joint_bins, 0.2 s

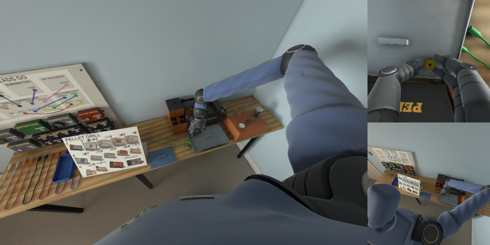R joints 88 43 -123 110 -58 -13 61, 631 -259 17, 0 0 -100, -6 100 0, 15, tips 0 -19 176, 15 17 178, -15 19 177. Torso joints 869. Base. Head -14 52. Camera 130 -26 848, 60 -15 -79, -25 -97 0

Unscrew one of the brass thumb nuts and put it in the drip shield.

128 128 128 128 128 128 128 4 128 119 132 128 135 130 128 134 130 128 128 128 128 128 128
